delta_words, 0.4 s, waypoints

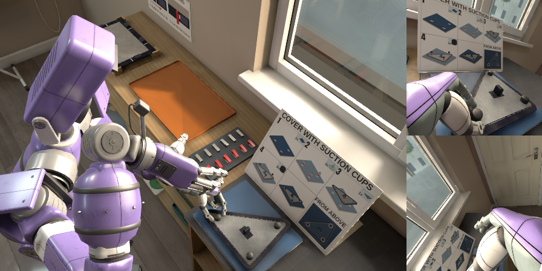R -10 627 461, 45 59 67, 68 25 -69, 96, tips 15 -12 123, 21 106 124, 4 106 125, -13 107 122. L 32 1147 590, 32 67 -67, -90 0 -44, 17, tips 15 -25 124, 15 -69 126, 6 -44 74, -10 -40 66. Base. Camera 1195, -1 77 64, 100 1 0

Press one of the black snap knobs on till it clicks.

L up 14 tipaway 8 cw 3 tipright 2 open 1t500500500i500501500m500500500r500500499 B500500500
